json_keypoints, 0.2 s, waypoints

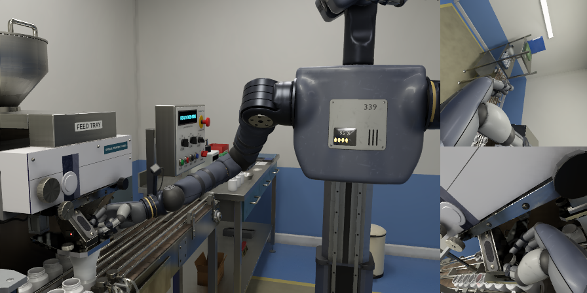R 259 -591 1067, 96 -7 -27, -7 -100 -1, 8, tips 15 31 124, 16 64 125, 7 44 65, -10 41 57, -21 40 53. L 356 -29 1602, 29 -95 13, -88 -21 42, 96, tips 15 12 123, 21 -106 124, 4 -106 125, -13 -107 122, -28 -104 102. Camera 1021 -69 1380, -96 -27 -12, -27 96 0
{"right": {"points": [143.9, -583.1, 1099.0, 260.2, -577.1, 1067.0, 258.2, -604.9, 1066.7], "thumb": [15.1, 31.0, 124.3], "index": [15.9, 63.6, 124.6], "middle": [6.7, 44.2, 64.9], "ring": [-9.6, 40.8, 57.3], "little": [-21.4, 40.3, 52.5]}, "left": {"points": [321.1, 84.3, 1586.4, 304.6, -41.9, 1625.9, 407.2, -17.1, 1577.8], "thumb": [15.0, 12.0, 123.1], "index": [21.1, -105.6, 124.2], "middle": [4.0, -106.2, 125.3], "ring": [-12.6, -106.9, 121.5], "little": [-28.2, -104.4, 102.2]}}

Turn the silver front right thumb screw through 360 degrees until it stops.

{"right": {"points": [149.8, -619.2, 1099.5, 260.2, -584.2, 1066.4, 264.5, -603.8, 1066.0], "thumb": [17.2, 52.3, 116.5], "index": [18.4, 45.5, 118.4], "middle": [6.6, 44.2, 63.3], "ring": [-10.1, 41.4, 56.5], "little": [-21.2, 40.7, 51.4]}, "left": {"points": [323.4, 82.8, 1586.0, 307.1, -43.4, 1625.5, 409.5, -18.5, 1577.1]}}
